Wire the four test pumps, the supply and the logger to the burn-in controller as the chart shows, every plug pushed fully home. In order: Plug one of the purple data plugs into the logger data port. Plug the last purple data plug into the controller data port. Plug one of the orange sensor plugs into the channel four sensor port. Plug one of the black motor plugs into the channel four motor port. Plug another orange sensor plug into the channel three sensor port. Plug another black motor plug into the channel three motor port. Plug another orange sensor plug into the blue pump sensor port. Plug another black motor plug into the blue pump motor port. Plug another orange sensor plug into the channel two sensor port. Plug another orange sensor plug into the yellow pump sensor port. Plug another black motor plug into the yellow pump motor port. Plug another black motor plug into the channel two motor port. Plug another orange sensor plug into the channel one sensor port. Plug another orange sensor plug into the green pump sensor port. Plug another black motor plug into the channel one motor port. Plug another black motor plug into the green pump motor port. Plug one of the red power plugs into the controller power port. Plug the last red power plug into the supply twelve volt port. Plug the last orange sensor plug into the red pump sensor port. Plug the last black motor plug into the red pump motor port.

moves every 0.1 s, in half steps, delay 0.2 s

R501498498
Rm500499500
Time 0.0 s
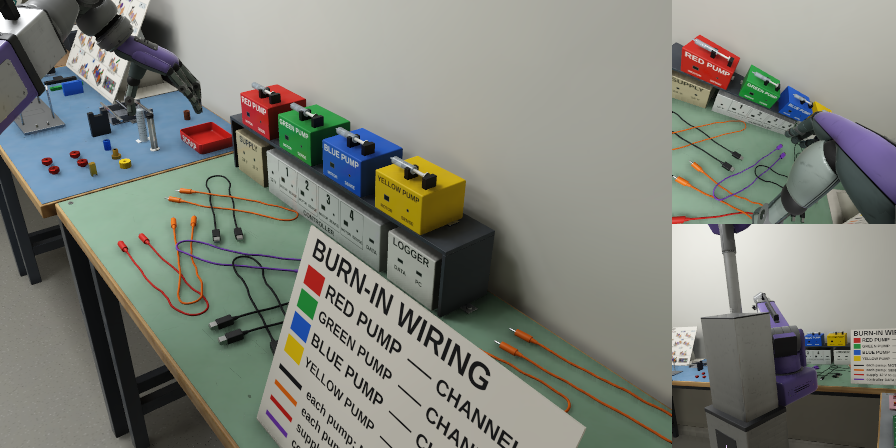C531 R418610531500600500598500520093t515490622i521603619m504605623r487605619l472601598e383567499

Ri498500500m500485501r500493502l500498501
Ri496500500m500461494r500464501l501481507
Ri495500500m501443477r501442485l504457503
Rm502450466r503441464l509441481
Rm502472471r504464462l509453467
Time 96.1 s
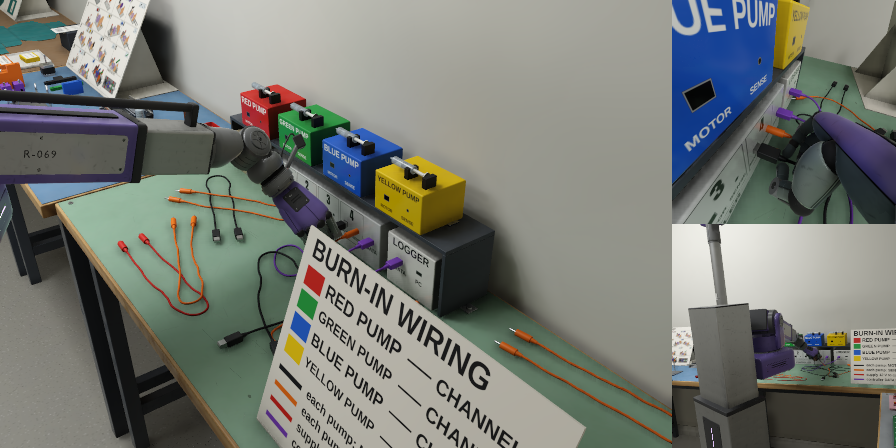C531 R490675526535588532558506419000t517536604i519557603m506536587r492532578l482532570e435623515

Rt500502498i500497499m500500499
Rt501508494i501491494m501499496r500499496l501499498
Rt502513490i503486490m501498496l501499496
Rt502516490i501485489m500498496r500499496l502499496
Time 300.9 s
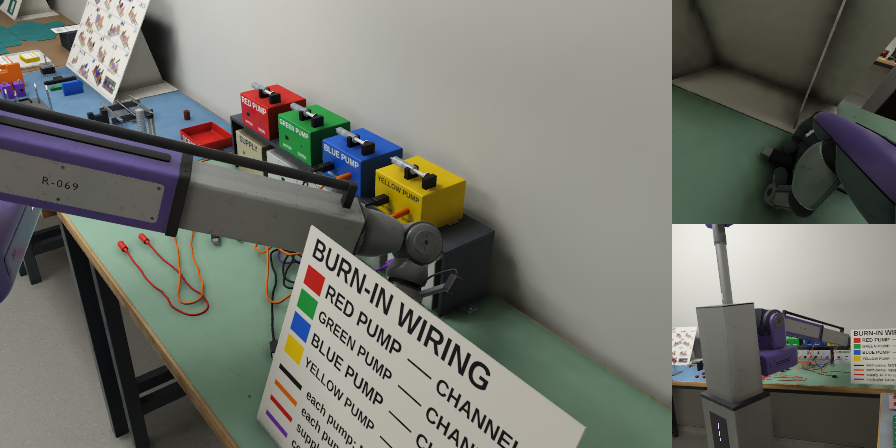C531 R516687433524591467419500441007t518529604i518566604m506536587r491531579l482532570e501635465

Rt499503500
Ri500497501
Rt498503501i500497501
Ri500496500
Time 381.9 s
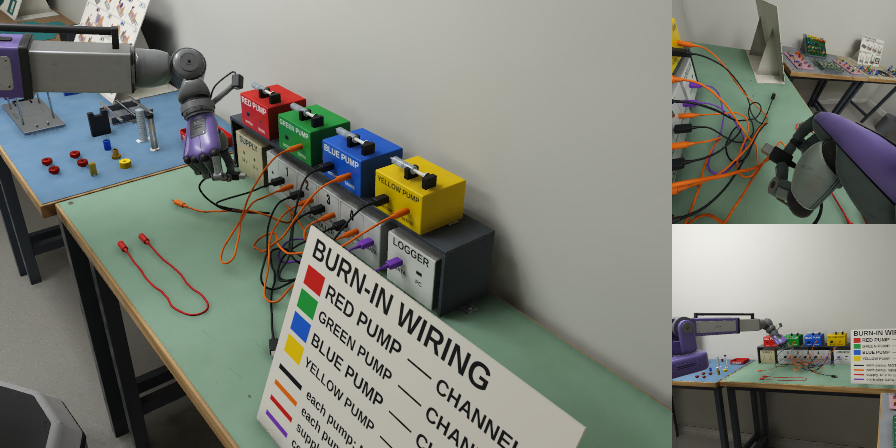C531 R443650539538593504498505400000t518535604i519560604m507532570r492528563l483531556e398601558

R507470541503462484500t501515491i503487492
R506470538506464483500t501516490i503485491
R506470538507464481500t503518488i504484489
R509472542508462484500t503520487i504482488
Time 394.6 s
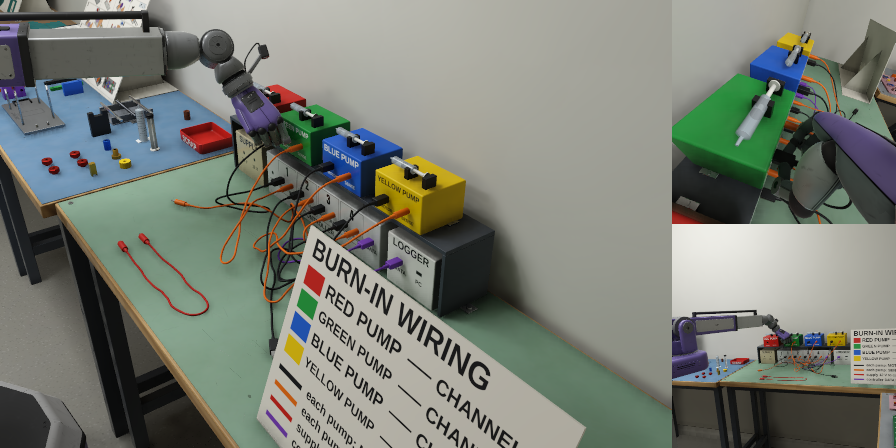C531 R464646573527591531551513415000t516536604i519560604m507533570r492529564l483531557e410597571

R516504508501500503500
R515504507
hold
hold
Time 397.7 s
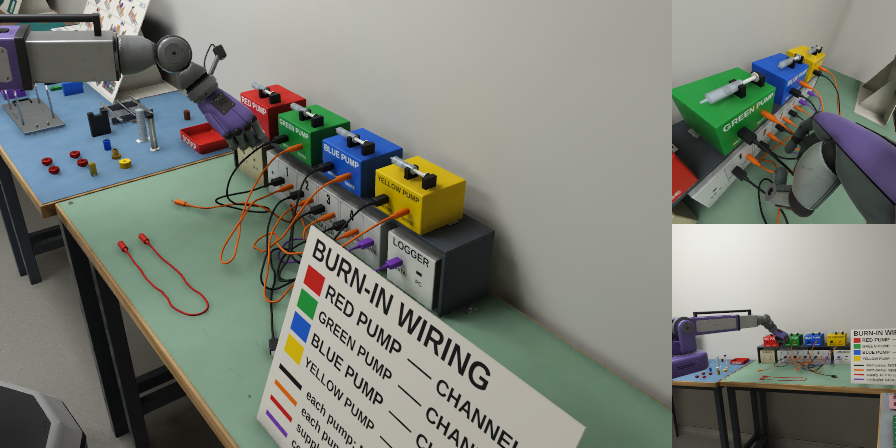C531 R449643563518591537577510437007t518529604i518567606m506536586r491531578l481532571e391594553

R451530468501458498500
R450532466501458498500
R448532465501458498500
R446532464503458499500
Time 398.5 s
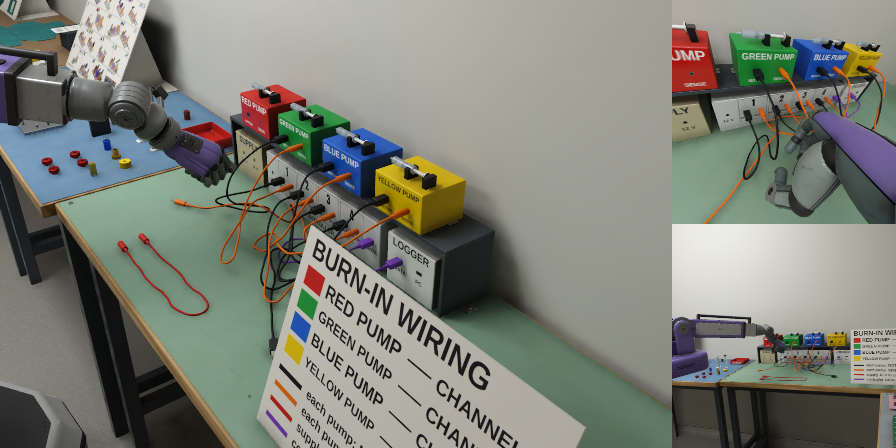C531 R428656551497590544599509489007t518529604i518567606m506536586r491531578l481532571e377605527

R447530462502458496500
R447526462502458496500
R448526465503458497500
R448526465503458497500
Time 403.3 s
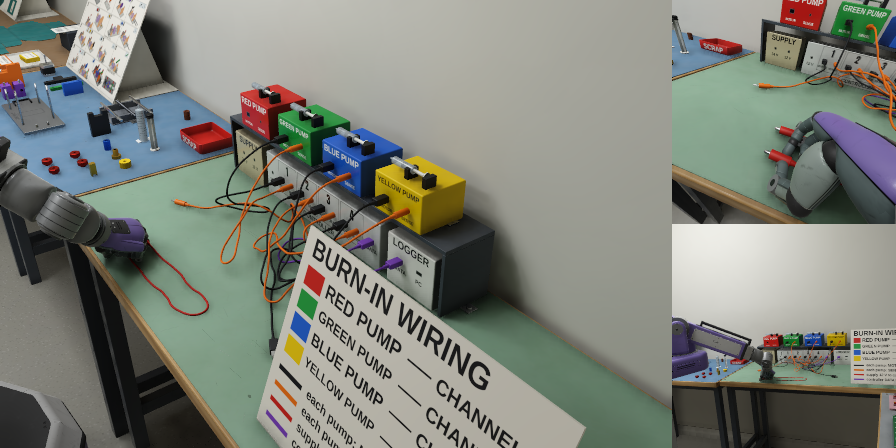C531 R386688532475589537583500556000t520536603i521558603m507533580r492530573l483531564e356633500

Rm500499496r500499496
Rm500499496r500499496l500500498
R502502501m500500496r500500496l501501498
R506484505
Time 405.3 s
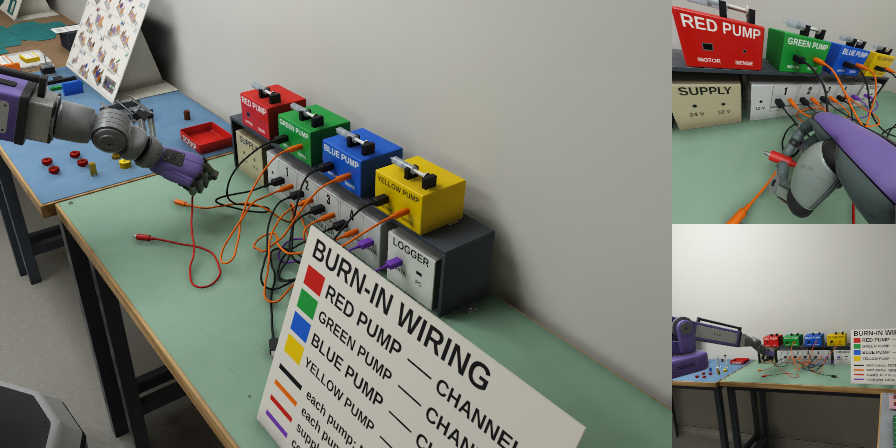C531 R420669569513589543598494484000t519536604i520558604m507532570r492529564l483531556e363619541

R529500527498542495500
R535500525498544495500t501507496i501492496
R538502522498544495500t501507495i501492495
R544506520498544495500
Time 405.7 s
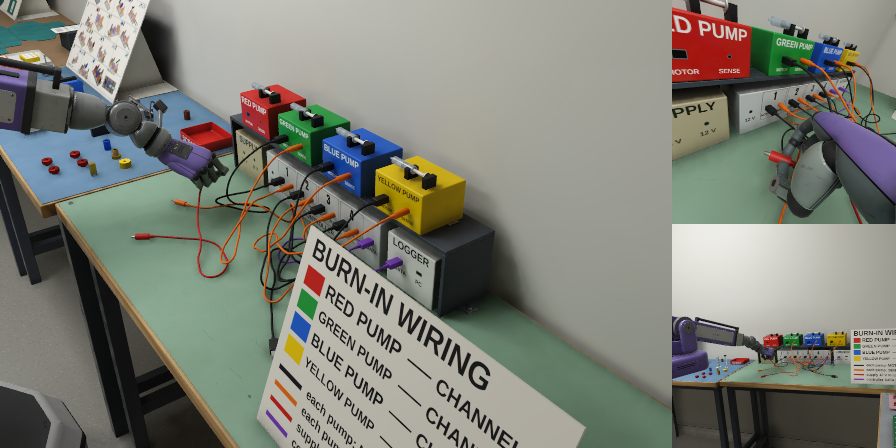C531 R427669575526589537590491457000t519536604i520558604m507532570r492529564l483531556e364620555

R550510516496544494500t500506496i501493496
R557514515495542496500t500505497i501494497
R562516513496538498500t500504497i501495497
R559512512498530499500i501495498
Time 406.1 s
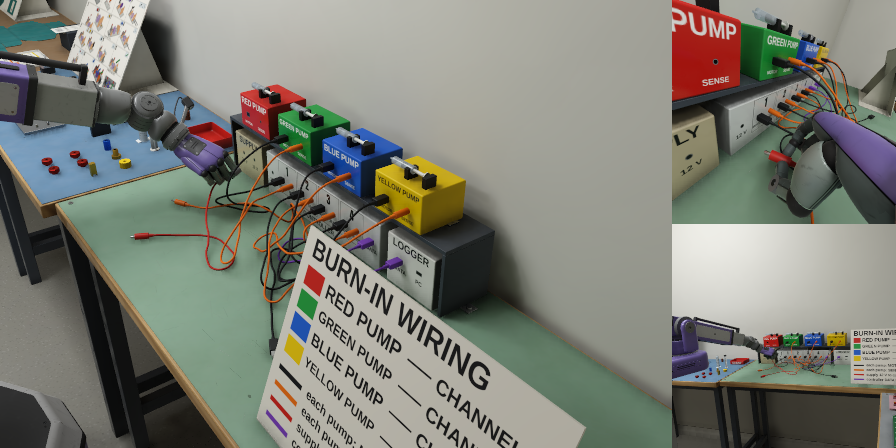C531 R436671579539589525573487433000t519536604i519558604m507532569r492529564l483531556e371623570

R548508511498522499500t500502498i501496498m500500501l500500501
R526504505498512499500m500500502l500500502
Rr499500500
Rm500500502l501500502
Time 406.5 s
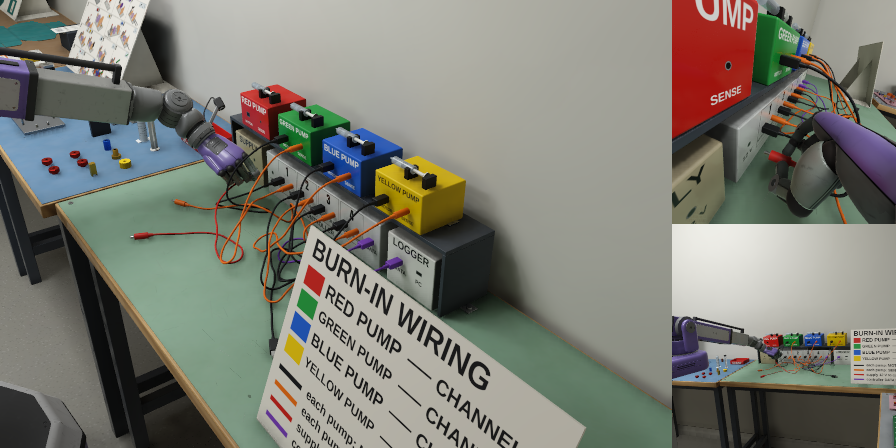C531 R447673581543589516559486420000t519536604i519559604m507532570r492529564l483531557e384627581

hold
hold
hold
hold
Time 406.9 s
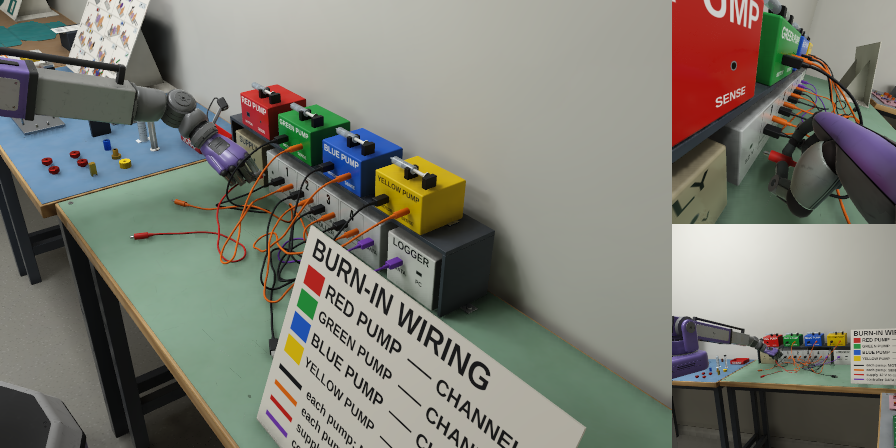C531 R448674581544589515558485420000t519536604i520559604m507532572r492529565l483531558e386627582

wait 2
R509498504503502499500t500503498i500495497
R518498508i500494497m500500499r500500498l501500500
R521498512503502499500m500500498
R515498509
R510498507i501495497l501500500
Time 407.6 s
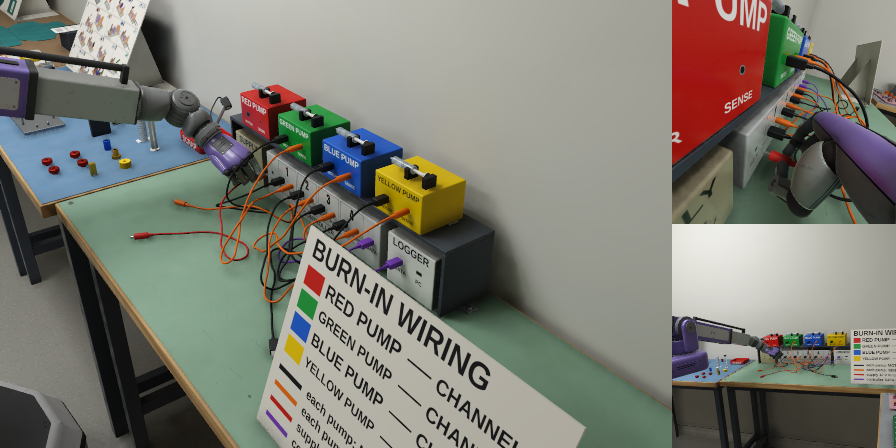C531 R450674583544588516557486419000t519536604i519559604m507532572r492529565l483531558e388627583

R507498503
hold
hold
Rt500505497i501494497
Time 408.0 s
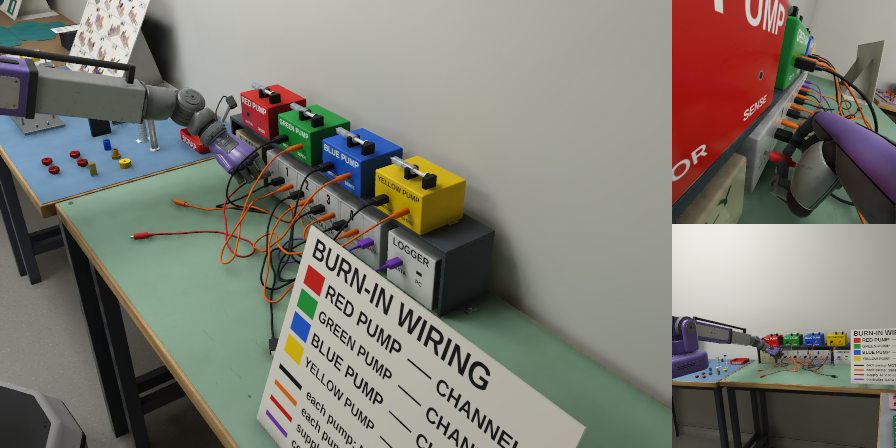C531 R452674584544588516557486419000t519536604i519559604m507532570r492529564l483530557e390627585

Rt501504497i501495497m500500499
Rt501505497i501494497
Rt501508496i502491495m500500501
R500498500502502501500t502512492i503487491l501500501
R502498501504504502500t502516489i504484488
R504498502505506503500t502519487i504483487
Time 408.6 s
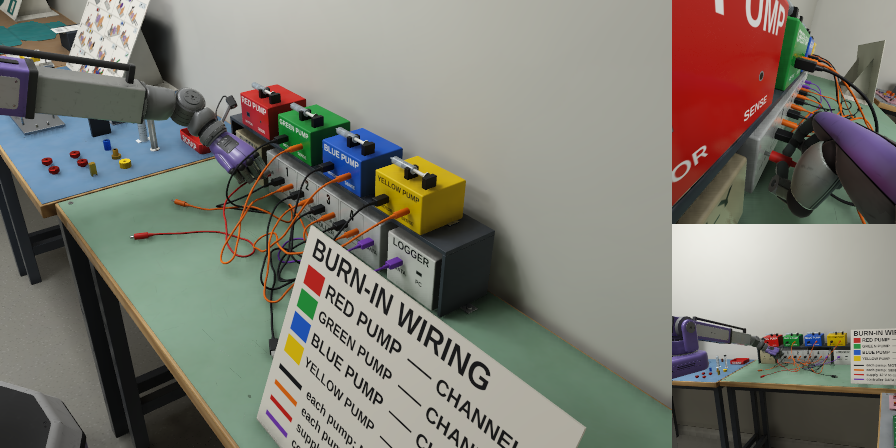C531 R452674584544588516557486419000t519536604i519558604m507532570r492529564l483530557e390627585

R506500501505506503500t503521485i505482487m500500499
R508500502504504500500t504523482i505481485l500501500
R507498503503502497500i504482486
R509498504
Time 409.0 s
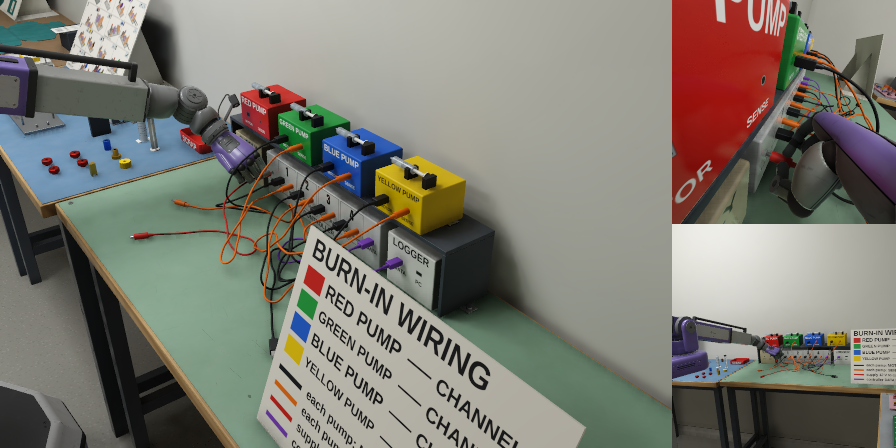C531 R453674585544588517554490417000t518536604i519556602m507532570r492529564l483530557e392627586

R509498504503502497500l501500500
R511500505
R513500506505504498500
R515500507506504501500
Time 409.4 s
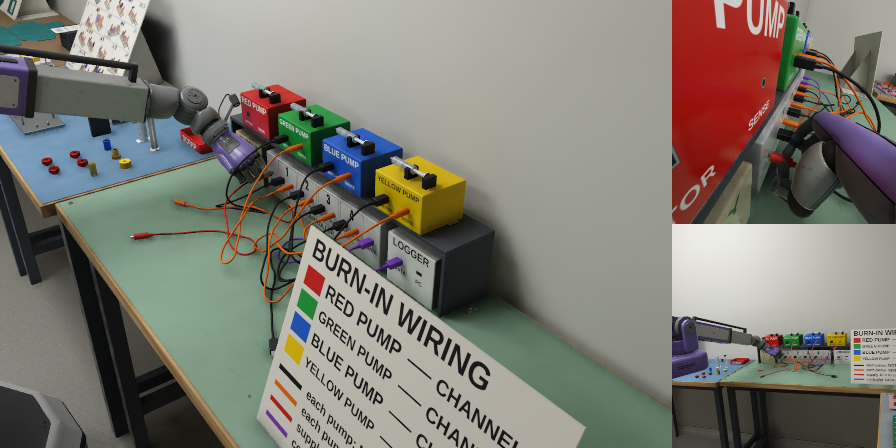C531 R453674585546587519553490416000t517537605i520557602m507532570r492529564l483531557e392627586

R515500507506504501500t504522482i505480484
R515502507504504502500
R513502506
hold
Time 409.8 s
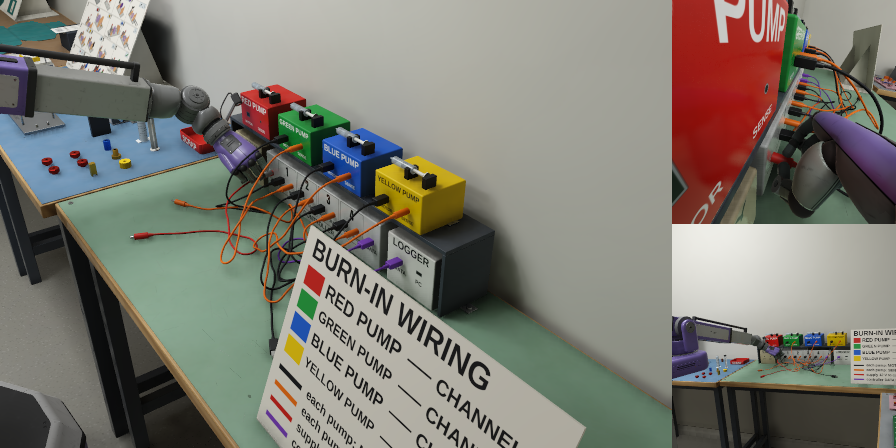C531 R454674586546586521551493414000t516537605i519557603m507532570r492529564l483531556e393627586

hold
R503500499496494498500
R497498497491488496500t504518487i504484488
R496498494493488497500t501507496i501494497
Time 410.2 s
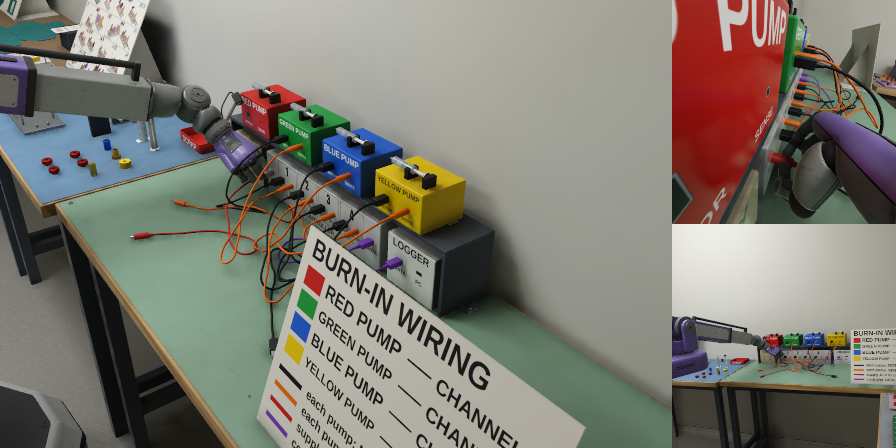C531 R454673586546586521551493414000t515537605i519557603m507532570r492529564l483531556e393627587

R497498497496494498500t499500500i500501500l499500500
Rt499499500l500500501
Rt499499499i500501500l501500500
Rt500499499l501500500
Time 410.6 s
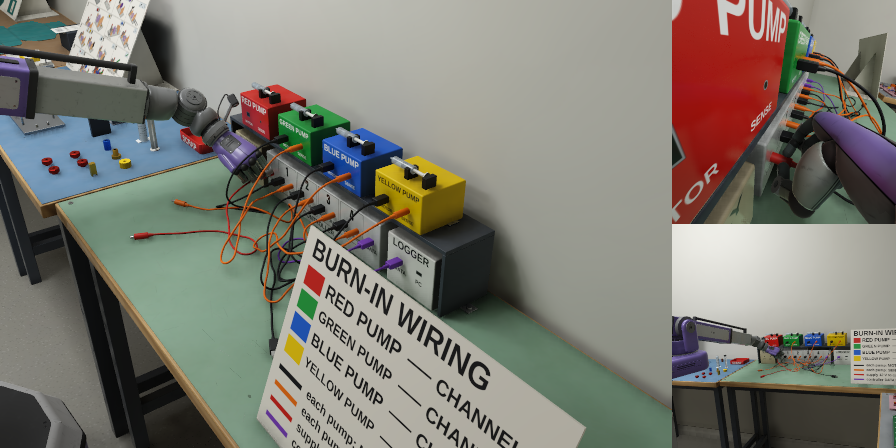C531 R454673586547586520556489418000t516536605i519558603m507532570r492529564l482531556e391628585

Rt499497499i499502500
Rt500493500i499507501m500500504r500500503l500500502
Rt501494501i499508502m500501507l500500508
Rt502497499i499505501m500500509r499501509l501499508
Rt502500499i500501500m499502510r499501507l500501506
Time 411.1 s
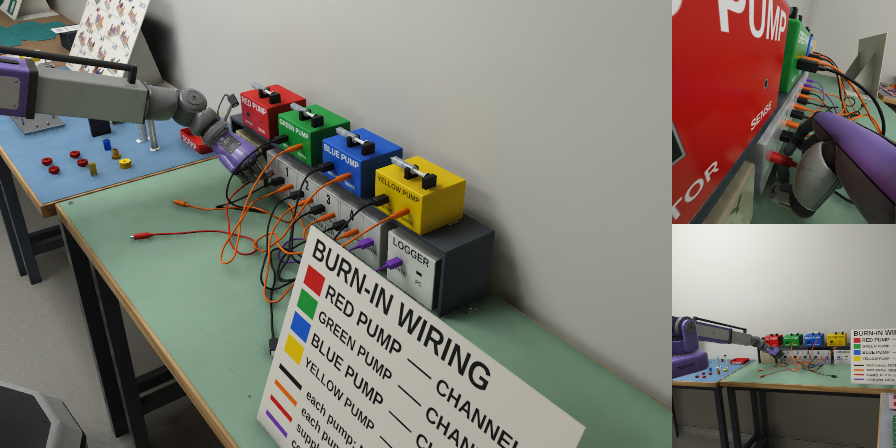C531 R454674586547586520556489418004t516529605i518565604m507532574r492529566l482531559e391628585

Rt501501499i500499500m499503509l500501503
Rm500501503r500501503l500501502
Rm500501503r500501503l500501503
Rm500501502r500501503
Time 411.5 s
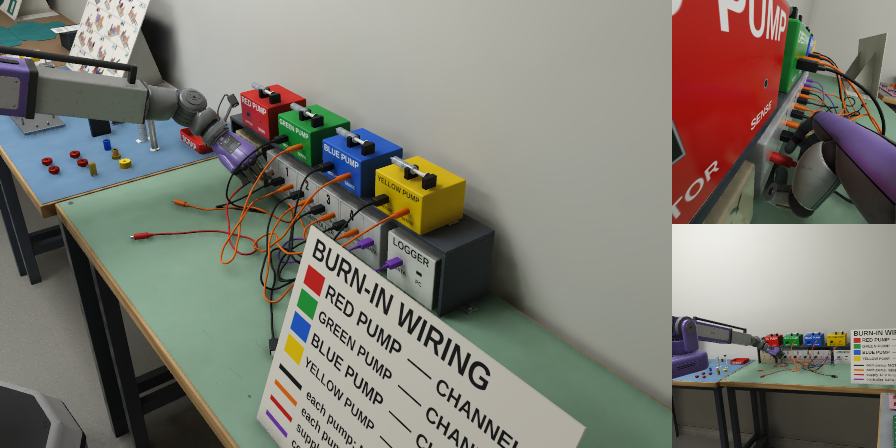C531 R454673586547586520556489418006t517529604i518566605m506534584r491530573l482531565e391628585

Rr500501503l500501505
R491488491m500502502
R477468483500496500500l500501502
R464454477497488501500l500500501
R455450477494474504500
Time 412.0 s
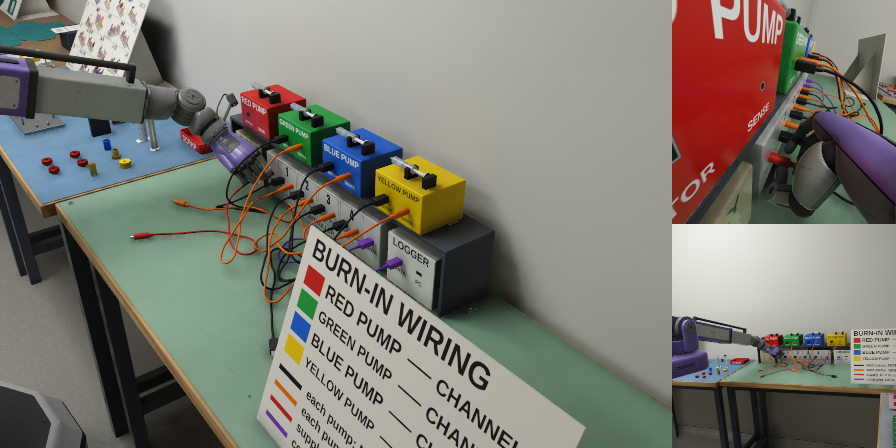C531 R453672585547586520556489418006t517530604i518566605m507536586r492532578l482532570e391627585

R457456482490464507500
R463464489490460507500
R470472493490460507500
R474478494489458504500
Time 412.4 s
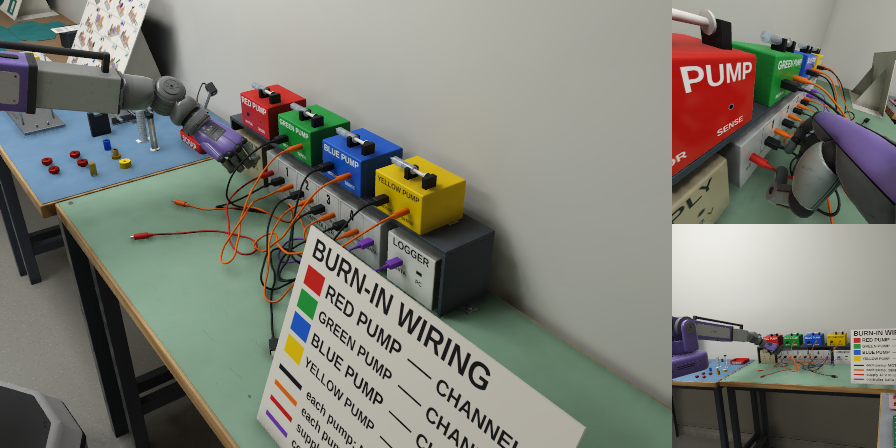C531 R445663582540588524570487430006t517530604i518566605m507536587r492532578l482532571e382619577

R476480495489458504500t500499500
R477482494489460504500
R477484494489460504500
R477488494490458502500
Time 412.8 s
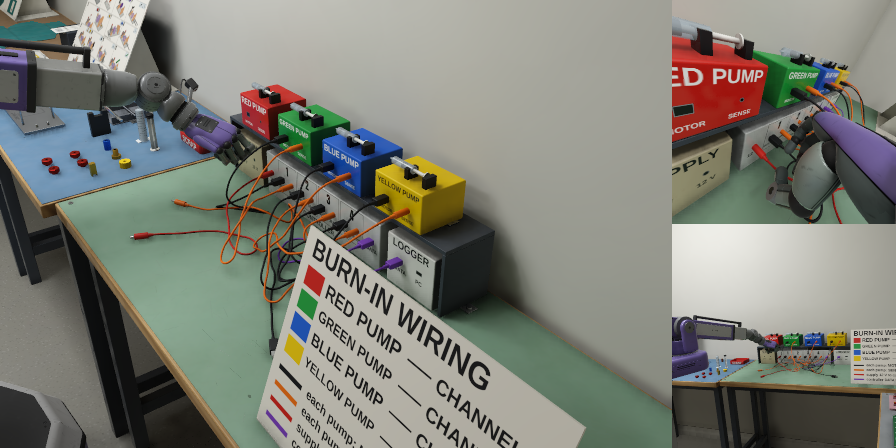C531 R439660581530592527587485454006t517530604i518566605m507536587r492532578l482532571e377614569

R477490492490458502500i500501500
R476492489488458501500
R475494488488458501500
R475496486488458501500
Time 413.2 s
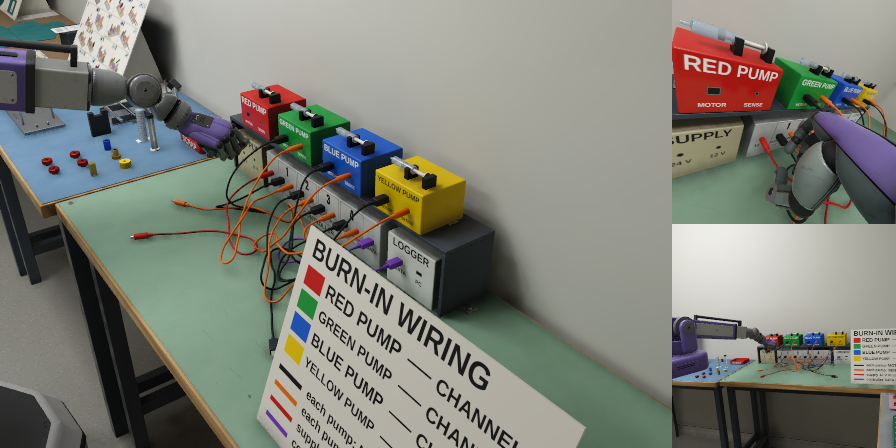C531 R435658580521594527597484481007t517529604i518566605m507537587r492532578l482532571e374611561

R476498485488460501500
R474500484488458501500
R473504481491458500500
R474506479491458500500
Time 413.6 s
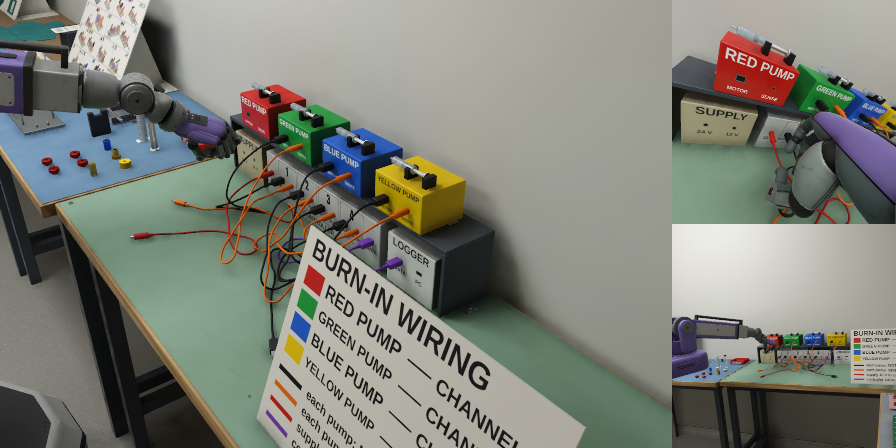C531 R430657578513596524598485509007t517529604i518567605m507537587r492532578l482532571e373609553

R474508479489460499500
R474508479489458499500
R474510475489458499500
R475512473490458498500
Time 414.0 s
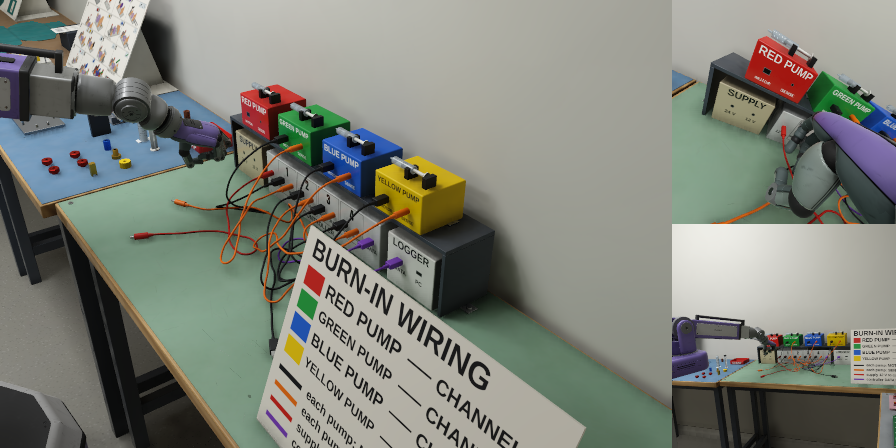C531 R424659573506598519590486541007t517529604i518567605m507537587r492532578l482532571e373609544

R475514473490458498500
R475516473490458498500
R476516471490458498500
R477516469492458498500
